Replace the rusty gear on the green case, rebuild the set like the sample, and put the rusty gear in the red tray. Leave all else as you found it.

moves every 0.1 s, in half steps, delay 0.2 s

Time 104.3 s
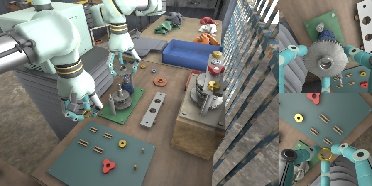C541 R457582327500600500403500526024t500481646i518510646m482511646e409528277 L480578381500600501597500475077t500547646i540477646m459477646e515530443

L484510465
L492502484
hold
hold
hold
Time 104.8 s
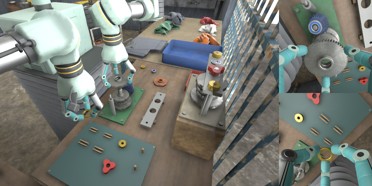C541 R457582327500600500403500526024t500481646i518510646m482511646e409528277 L476582371500600501597500475077t500547646i540477646m459477646e512532430

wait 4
L500508504501502502500t500479496i475516493m526517492
L501522504500504506500t500479495i475516492
L501536504m527517491
L501540504
L500536504
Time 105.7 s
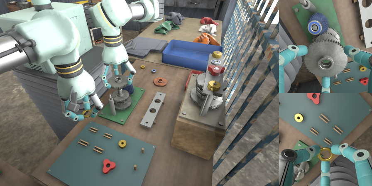C541 R457582327500600500403500526024t500481646i518510646m482511646e409528277 L476585371498600501596502473077t500547646i540477646m459477646e513535431

Ri477485486m523487487 L499528503e500530496
Re500498500 L499526503
L497530503
L499526503
L500522504
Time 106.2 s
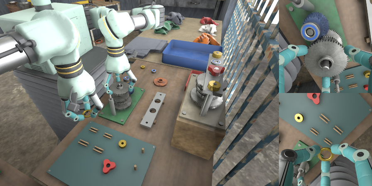C541 R457582327500600500403500526024t500481646i518510646m482511646e409527277 L477593371497600501596503473077t500547646i540478646m459478646e513542431

hold
hold
L499496503
hold
Ri476487486m522486487
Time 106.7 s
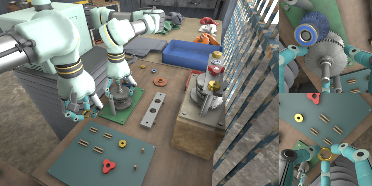C541 R457582327500600500403500526024t500481646i518510646m482511646e409527277 L477597371497600501596503473077t500547646i540477646m459477646e514544431

L499498503t500484497i481512495m520513495
Rt500517491i478488487m520486488 Lt500494499i493504499m507505499
L500496504t500501500i501500500m499500500
Rt500516492i479488488m520488489 L500494504t500502500i502499500m498499500
Ri480487488m520489489 L499492503t500503500i503499500m498499500
L499484503t500504500i503498500m498498500
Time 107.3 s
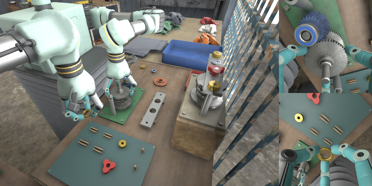C541 R457582327500600500403500526025t500480646i517511646m481510646e409527277 L477597371497600501596503473081t500549646i541477646m457476646e514544431

L499474503t500507500i507496500m494496500
L499456503t500505500m495496500
L499444503
L499436503m499499500
R500496504 L500440504t500495500i495502500m504502500
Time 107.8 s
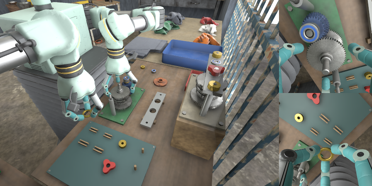C541 R457582327500600500403500526025t500480646i518510646m482511646e409527277 L477591371497600501596503473095t500556646i548473646m452472646e513540431

R507492517t500515493i480488489m519488490 L509448518t500487500i489506500m511506500
R513488534 L522456539i489506500m511506500
R526486563 L539466568t500488500i489506500m511506500
R537486591 L554472590499500498500t500489500i490506500m510506500
R547490610 L562482605t500489500i490506500m510506500
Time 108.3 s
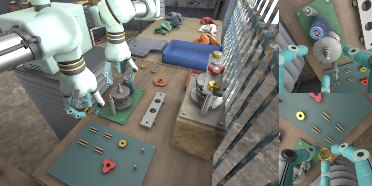C541 R459581330500600500403500526025t500480646i518510646m481510646e411526278 L479580375497600501596503473073t500544646i539478646m461477646e513533434

R551496620e622484566 L566488609t500490500i491505500m510506500e520498619
R552502622502500499500 L564496610502498499500t500496499i495503499m506503499
R550506618 L564504608t500498500i498501500m502501500
R542508604 L563512606t500497499i496502499m504502499
R536510587 L563520606t500490497i489506496m511507496
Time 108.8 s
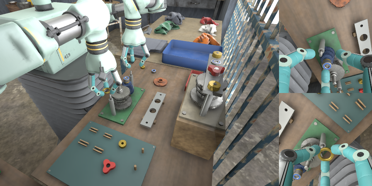C541 R470580355500600500403500526025t500480646i518510646m481510646e436522290 L494578398498600500596502473045t500530646i526485646m474485646e518531459

R524508562 L561528603499500498500t500499500i498501500m502501500
R516508541 L561538601t500495499i493504498m508504498
R505504519 L557552596t500505502i505497502m495497502
R501502508 L554564589i505497502m495497502
L545576577501500497500
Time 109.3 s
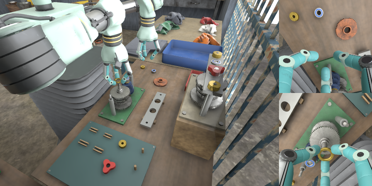C541 R477583371500600500403500526025t500480646i518510646m481510646e454523305 L509586424499600500596501474030t500525645i520489644m481489645e514536493

L540582564
L528580549501498497500
Ri481488489m520489489 L520572535
L510554520
L506536510
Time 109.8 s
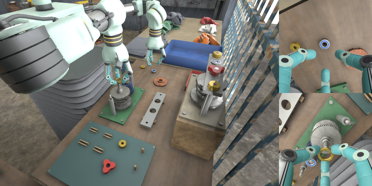C541 R477583371500600500403500526025t500480646i518510646m481510646e454523305 L518602437499600500597501474042t500529646i525485646m475485647e510544506

L501518504
hold
hold
hold
hold
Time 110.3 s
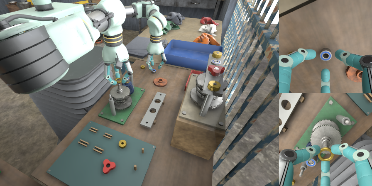C541 R477583371500600500403500526025t500480646i518510646m481511646e454523305 L519609439500600500597500475042t500529646i525485647m475485647e509548508

hold
R497498497 L497496497
L496496495
hold
L497496497
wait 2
R497510497t500518491i478486486m523487486 L497512499
R498524494t500520490i475485484m525486484 L497528499
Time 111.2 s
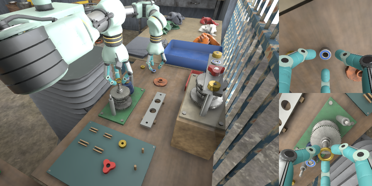C541 R477583371500600500403500526025t500480646i518510646m481511646e454523305 L519609439500600500597500474042t500529646i525485647m475485647e509548508

R498538494m525485484 L496538500
R497544497 L496534500t500496500i497502500m504502500
R497538499 L497522499499500498500t500489500i490506500m510506500
R496528500 Lt500489500i490506500m510506500
R498516501 L497500499t500497500i498501499m502501499
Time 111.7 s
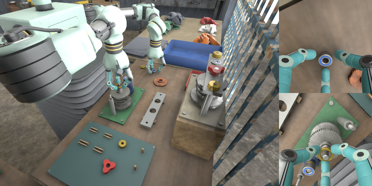C541 R477591370500600500403500526024t500481646i518510646m482511646e455529304 L519616439500600500597500474034t500525646i522487647m478487647e509552508

R497512499 Lt500494498i491505496m509505496
R497508499 Lt500486493i482511489m519511489
Rt500515493i480488489m519489490 Lt500479489i474515484m526515484
Rt500505498i493496497m507496497
R497496499t500499500i501500500m499500500
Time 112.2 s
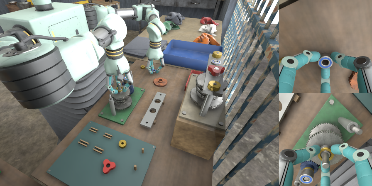C541 R477594370500600500403500526024t500481646i518510646m482511646e455531304 L519616439500600500597500475022t500519646i517491646m484491646e509553508

R497492499t500498500i502501500m499501500
R496490501t500497500i503501500m498501500
Rt500496500i503502500m497502500
R496494501t500504500i496498500m501500500
Rt500504500i496498500m501500500
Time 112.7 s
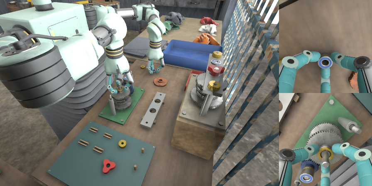C541 R477593371500600500403500526032t500476646i521512646m479512647e455530304 L519616439500600500597500475022t500519646i517491646m484491646e509553508

Rt500505500i496498500m501500500
Rt500503499i496498498m504498499
Rt500510495i487493493m512492494
Rt500516492i479488488m520488489
R497500499
R497508499t500507497i488493494m512494495
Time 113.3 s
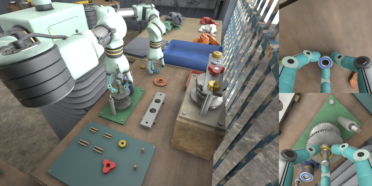C541 R477592371500600500403500526017t500485644i515508644m485508644e455530304 L519616439500600500597500475022t500519646i517491646m484491646e509553508

R497514499t500508496i487493492m513494493
R497518499t500509496i486492492m514493493
R497522499t500510495i484491491m515492492
R499522498m516492491
Rt500511495i482490490m517491491
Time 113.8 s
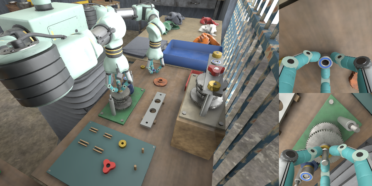C541 R476593371501600500403501526017t500485644i515508644m484508644e455530304 L518616439500600500597500475022t500519646i517491646m484491646e509553508

Rt500512494i481490489m518491490
Rt500513493i480489488m519490489
hold
Rt500514492i479488486m520489487
hold
hold
L500498500
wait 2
R497514499 L499486498
R497506499 L497474499
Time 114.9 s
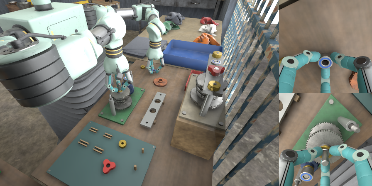C541 R477593371501600500403500526017t500485643i515509644m484508644e455530304 L519616439500600500597500475022t500519646i517491646m484491646e509553508

R497500499 L493456492
R497496499 L483444483
R497492499 L468428467
R497490499 L455416455
R497488499 L444410444
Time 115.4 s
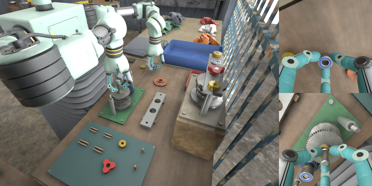C541 R477593371500600500403500526017t500485644i515509644m484508644e455530304 L517607436500600500597500475022t500519646i517491646m484491646e510548506

L440410440
L437416438
L438424440
Ri478488486m521489487 L442438445
L451452452
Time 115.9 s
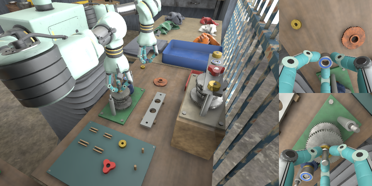C541 R477593371500600500403500526017t500485644i515508644m484508644e455530304 L504588423501600500597499475022t500519646i517491646m484491646e515538492

L463470465
Rt500515492 L473484476
L484494487
hold
hold
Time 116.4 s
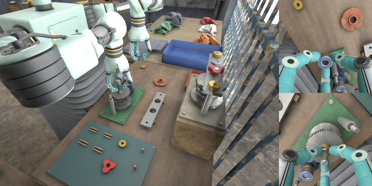C541 R477593371500600500403500526017t500485644i514508645m484508645e455530304 L497582415500600500597500475022t500519646i517491646m484491646e517534481

hold
Lt500480489i476514485m523514485
hold
L496498501
hold
hold
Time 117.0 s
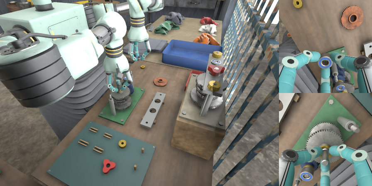C541 R477593371500600500403500526017t500485644i514509645m484508645e455530304 L496582415500600500597500475021t500518645i517490646m484491646e517534481

hold
Rt500512493i481489487m519490488 Lt500482490i478512487m521513487
R498488501t500501498i493495495m508496495 Lt500484492i480511489m519512489
Rt500489502i507503500m495504500 Li481511490m518511490
R498486501t500485503i512507502m490507502 Lt500486493i482511490m517510490
R497484499i513508503 Li483511490
R497476499 Li483510491m516510491
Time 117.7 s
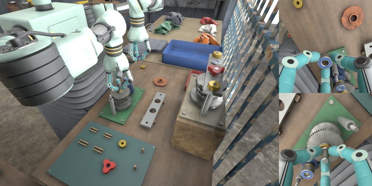C541 R477591371500600500403500526028t500476645i518510645m482511645e455529304 L496582416500600500597500475022t500518645i517490646m484491646e517534481

R497460499 Lt500487493
R497450499500496500500t500501500i500500501m499500500 L495496498i484510491
R499446487500482500500t500501500i499500500 L490490487
R501450470500462500500 L481486469t500487494
R504462438500436500500 L470484439
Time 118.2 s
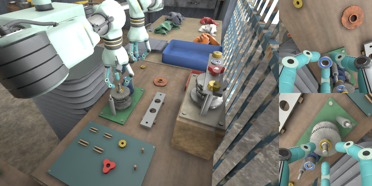C541 R477583370500600500403500522043t500471647i526515647m474515647e453523304 L496582415500600500597500475022t500519645i517490646m484491646e517534480

R507476407500414500500 L459486411
R510492387500400500500 L448488389
R510508378500396500500 L445492380i484509492m515509492
R509526380500392500500 L442496379
R510540387497392499500 L444500384
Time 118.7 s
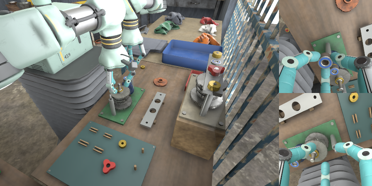C541 R479579350500600501408500460042t500471647i525515647m474515647e438519293 L487580396500600501597500474022t500519645i517490646m484491646e518531457

R509556396497392499500 L449504397
R508568405497392499500 L459506415
R507580420499396498500 L471506441
R508582437499402498500 L481506462
R505578457500416500500 L489502483
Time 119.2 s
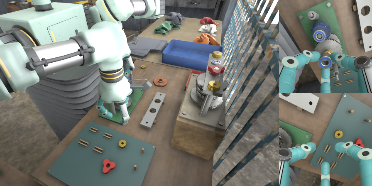C541 R481592326500600500467500406042t500471647i525515647m474515647e426525284 L477581373500600501597500475022t500519645i517490646m484491646e512531432

R502566471498432501500 L496500495
R501548485497452499500
R500532494499468498500
R499516498499482498500
hold
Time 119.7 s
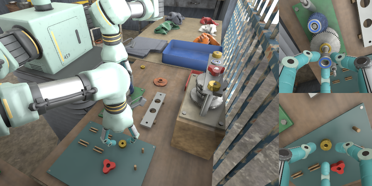C541 R482606319500600500516500401042t500471647i525515647m474515647e425532282 L476582370500600500597500475022t500519645i517490646m484491646e511532430

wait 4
R500496504
R500496506 L500496504
hold
R500496504
hold
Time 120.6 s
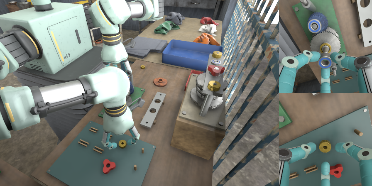C541 R482607319500600500520500402042t500471647i525515647m474515647e425532282 L476581370500600500597500475022t500519645i517490646m484491646e512532430

L499498503
hold
R499504503 L499502503
R499518503 L501508504
R499530503 L501514504
R498534501 L501516504t501488494i485509492m514508492
R498526501t500508500i494496500m507496500 L499518503
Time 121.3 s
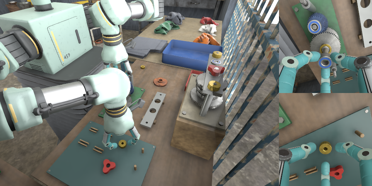C541 R482610320500600500520500402042t500471647i525515647m474515647e426534282 L477583371500600500597500474022t500519645i517490646m484491646e512533430

R496516501t500512500i490494500m511494500 L499520503
R499504503t500511500i490494500m511494500 L499522503
Rt500504498i495496498m506497498 L499524503
Rt500506496i491494495m509495495 L499524503
Rt500511494i485491491m515491491 L499520503
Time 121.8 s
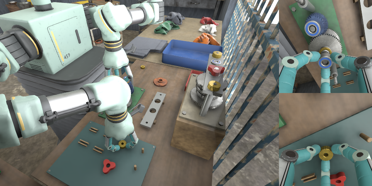C541 R482614319500600500520500402024t500481647i518511648m482510648e426536281 L477587371500600500597500475022t500519645i517490646m484491646e512535430

Rt500512494 L499514503
hold
Rt500511495i486493492
hold
hold
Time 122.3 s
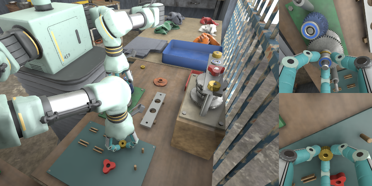C541 R482614319500600500520500402022t500481646i517510646m483509646e426536281 L477591371500600500597500475022t500519645i517490646m484491646e513538430

Lt500493497i492505496m508505496
L499496503t500499500i499501500m501500500
L499494503t500501500i501499500m499499500
L499492503t500502500i502499500m498499500
L499484503t500503500i503498500m497499500
L499474503t500507500i505497500m494497500
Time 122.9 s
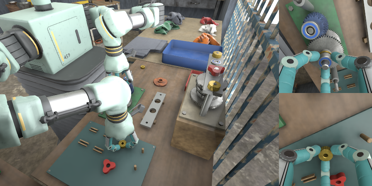C541 R482614319500600500520500402022t500481646i517510645m483509646e426536281 L477591371500600500597500475026t500521646i519489646m482489646e513538430

L499462503i505497500m494497500
L501452502i503498500m496498500
L514448499500502500500t500510500i508495500m491495500
L536454494500506500500t500517500i515491500m485491500
L570478486500508500500t500517500i515491500m485491500e505488518
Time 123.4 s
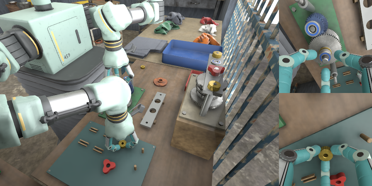C541 R482614319500600500520500402022t500481646i517510645m483509646e426536281 L477585371500600500597500474039t500527646i524486646m476487646e512534430

L597506479500510500500
L609538477500510500500m495497500
R499496503 L606558476500512500500
R499486503 L593576479497512499500
R497472503500498500500 L579586482497512499500t500501501
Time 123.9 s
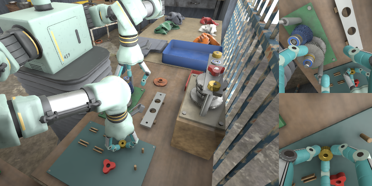C541 R482614319500600500520500402022t500481646i517510645m483509646e426536281 L495584366500600501595500468076t500546646i540477646m460477646e513533434

R491458504500484500500 L558586488499510498500
R483448507500468500500 L540578493499508498500
R468434510500446500500 L522558496
R453422516500428500500 L511538500
R440412521500414500500 L503518503499502498500
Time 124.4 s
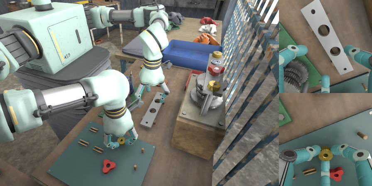C541 R481607320500600500531500405022t500481646i517510645m483509646e423531281 L510603363500600501592501460078t500547647i540477646m460477646e514543433

R432412524500410500500i487492493m514492492
R430418525499414503500 L499500503
R434428523499420503500e456454502
R441442521499432503500e462462502
R449454518501446502500
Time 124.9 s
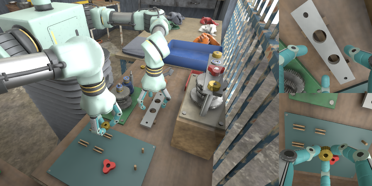C541 R469591324501600500579499438022t500481646i517510645m483509646e414522280 L511607362500600500591500459078t500547647i540477646m460477646e514545433

R461472515500462500500
R472486511500474500500
R486494508500486500500
R493496505501494502500
hold
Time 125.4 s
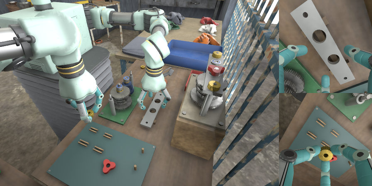C541 R458582327501600500597499476022t500481646i517510645m483509646e406516280 L511607362500600500591500459078t500547647i540477646m460477646e514545433

hold
L499512503
L499526503
L499538503
L499532503t500496500i496502500m504502500
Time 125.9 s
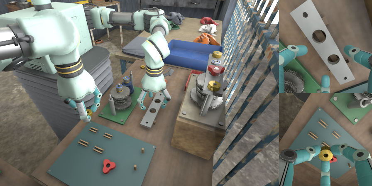C541 R457582327500600500597500477022t500481646i517510645m483509646e406516280 L511608362500600500591500459078t500547647i540477646m460477646e514547433

L499520503t500488500i490506500m510506500
L499508503t500488500i490506500m510506500
R499496503 Lt500487500i490506500m510506500
Lt500497499i498502499m502501499
Lt500492497i493506497m507505497
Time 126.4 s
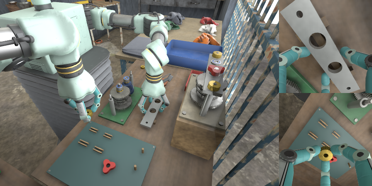C541 R457582327500600500597500477022t500481646i517510645m483509646e406516280 L511614362500600500591500459059t500538647i532481647m468481647e514550433

Lt500486495i487510495m513510495
L499498503t500484495i485511495m515511495
Lt500482495i486511495m513511495
Li491512496m509512496
Lt500483495i494512496m506512496
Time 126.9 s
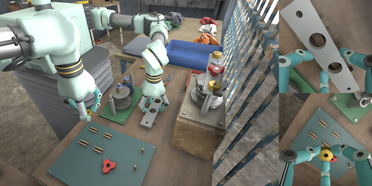C541 R457582327500600500597500477022t500481646i517510645m483509646e406516280 L511614362500600500591500459048t500537647i524482645m476482645e514550433

Rm513491492 Li495513496m506513496
hold
Lm505513496
L499496503i496513497m505514497
L499486503
L499472503i497514497m504514497
